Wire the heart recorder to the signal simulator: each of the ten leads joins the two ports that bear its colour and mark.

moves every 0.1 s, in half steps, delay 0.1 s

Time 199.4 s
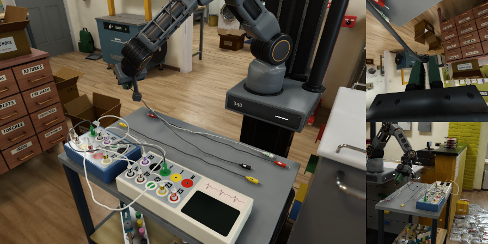C532 R449589462465576555415500447011e532506462

R504446453474524487500
R505454448475524488500
R506464442475524488500
R506476439473524489500
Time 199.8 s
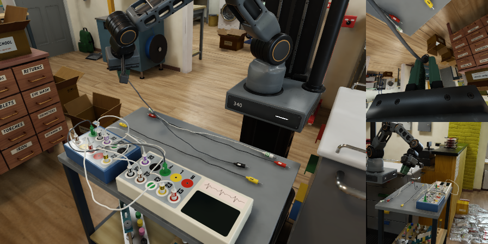C532 R449578451482588544407500463011e532505461

R507484437473524492500
R509488435473524492500
R509494435471524493500
R510498437472524495500
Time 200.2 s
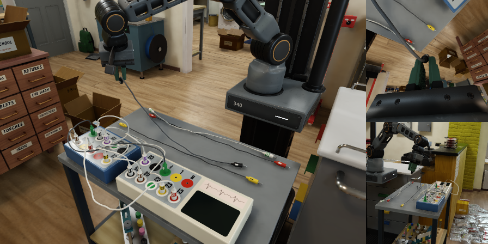C532 R451574437495596527402500480011e530509459

R510502437472524498500
R510502437472524498500
R511504436470522499500
R513510438471522501500
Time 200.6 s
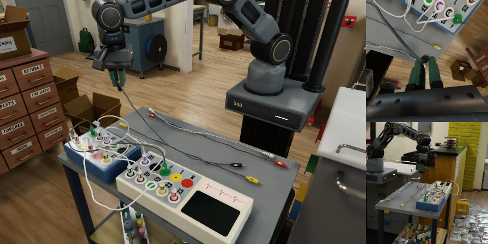C532 R453574424500600506400500498011e529511457

R511516439472524502500
R510526442471524503500
R509538447472524505500
R509552457470522506500
